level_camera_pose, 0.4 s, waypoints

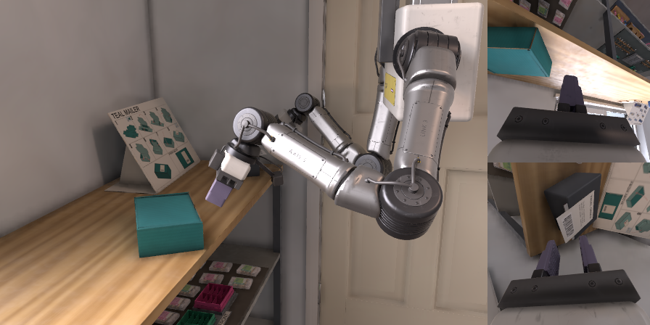R 101 353 1669, -69 71 13, -72 -68 -11, 36. L -66 322 929, -50 87 -2, 4 0 -100, 0. Base. Camera 483, -1 26 97, 100 2 0
R525588667431571513428432489036 L483581482450587498504500400000 B500500500

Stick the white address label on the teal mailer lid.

R514600669431571514428432490036 L483581481450586498504500400000
